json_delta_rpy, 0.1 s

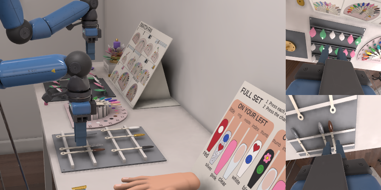R 324 -308 51, 0 0 -100, 0 -100 0, 20. L 472 375 134, 1 0 -100, 0 -100 0, 31. Base. Camera 148 -1572 594, 26 92 -31, 96 -27 1

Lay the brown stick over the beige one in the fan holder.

{"right": {"position": {"x": -0.2, "y": 0.1, "z": -7.2}}}
